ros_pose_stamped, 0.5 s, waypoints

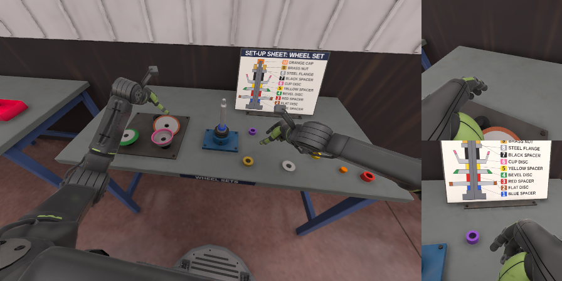R 546 -130 904, 21 48 -85, 91 -41 0, 33, tips 15 14 124, 15 79 125, 6 43 74, -10 40 66, -21 39 60. L 638 330 934, 37 -36 -85, -71 -71 -1, 96, tips 15 24 117, 21 -118 117, 4 -119 117, -13 -119 114, -28 -113 96. Base. Camera 101 14 1342, 66 11 -74, 17 -99 0
right_pose: {position: {x: 0.5456, y: -0.1299, z: 0.9042}, orientation: {x: -0.807, y: -0.523, z: -0.229, w: 0.150}}
right_gripper: {position: 0.0326}
right_thumb: {thumb_x: 0.0149, thumb_y: 0.0138, thumb_z: 0.1244}
right_index: {index_x: 0.0149, index_y: 0.0794, index_z: 0.1254}
right_middle: {middle_x: 0.0061, middle_y: 0.0434, middle_z: 0.0737}
right_ring: {ring_x: -0.0096, ring_y: 0.0401, ring_z: 0.0659}
right_little: {little_x: -0.0210, little_y: 0.0391, little_z: 0.0597}
left_pose: {position: {x: 0.6379, y: 0.3300, z: 0.9342}, orientation: {x: 0.888, y: -0.371, z: 0.252, w: 0.099}}
left_gripper: {position: 0.0960}
left_thumb: {thumb_x: 0.0150, thumb_y: 0.0236, thumb_z: 0.1173}
left_index: {index_x: 0.0210, index_y: -0.1179, index_z: 0.1167}
left_middle: {middle_x: 0.0044, middle_y: -0.1189, middle_z: 0.1175}
left_ring: {ring_x: -0.0126, ring_y: -0.1188, ring_z: 0.1142}
left_little: {little_x: -0.0278, little_y: -0.1128, little_z: 0.0961}
base: {forward: 0.0000, left: 0.0000, turn_left: 0.000}

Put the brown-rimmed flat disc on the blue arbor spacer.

right_pose: {position: {x: 0.5244, y: -0.2450, z: 0.8942}, orientation: {x: -0.851, y: -0.450, z: -0.238, w: 0.128}}
right_gripper: {position: 0.0325}
right_index: {index_x: 0.0149, index_y: 0.0790, index_z: 0.1254}
right_middle: {middle_x: 0.0061, middle_y: 0.0435, middle_z: 0.0734}
right_ring: {ring_x: -0.0097, ring_y: 0.0400, ring_z: 0.0656}
right_little: {little_x: -0.0213, little_y: 0.0395, little_z: 0.0594}
left_pose: {position: {x: 0.6284, y: 0.3264, z: 0.9222}, orientation: {x: 0.820, y: -0.520, z: 0.215, w: 0.102}}
left_thumb: {thumb_x: 0.0148, thumb_y: 0.0304, thumb_z: 0.1121}
left_index: {index_x: 0.0210, index_y: -0.1230, index_z: 0.1132}
left_middle: {middle_x: 0.0044, middle_y: -0.1232, middle_z: 0.1145}
left_ring: {ring_x: -0.0126, ring_y: -0.1239, ring_z: 0.1101}
left_little: {little_x: -0.0284, little_y: -0.1182, little_z: 0.0918}
base: {forward: 0.0001, left: 0.0001, turn_left: 0.000}
